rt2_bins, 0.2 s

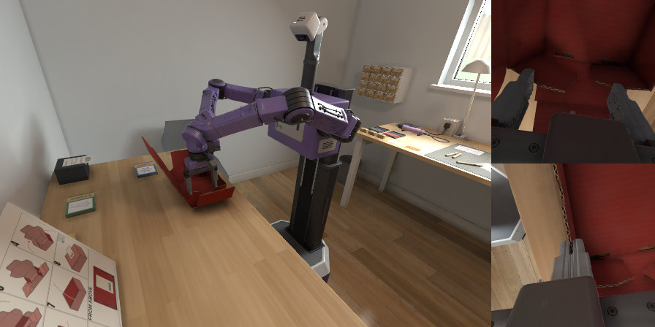R 484 -91 67, 1 18 -98, 100 -1 1, 2. L 586 83 89, -5 0 -100, -100 1 5, 88. Base. Camera 839 816 579, -46 -77 -45, -87 50 3

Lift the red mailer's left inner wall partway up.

0 128 128 128 128 128 128 255 118 126 124 119 123 129 42 128 128 128
